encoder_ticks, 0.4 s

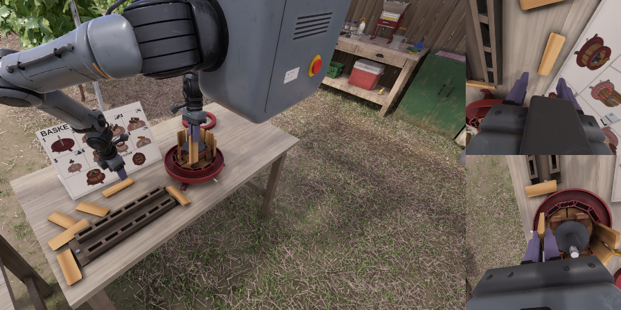R joints 71 24 -106 105 -63 -10 -103, 320 -41 1017, -18 18 -97, 98 2 -18, 11. L joints 70 35 -125 80 -30 -8 -128, 471 239 890, 14 -15 -98, 98 14 12, 59. Torso joints 656. Base. Camera -317 477 1610, 49 -60 -63, -73 -68 8
2858,2325,841,3242,1334,1931,871,11,2850,2451,621,2954,1709,1961,588,59,656,0,0,2048

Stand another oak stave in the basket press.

2891,2401,724,3413,1317,1742,681,0,2790,2284,628,2674,1581,2077,503,59,656,0,0,2048
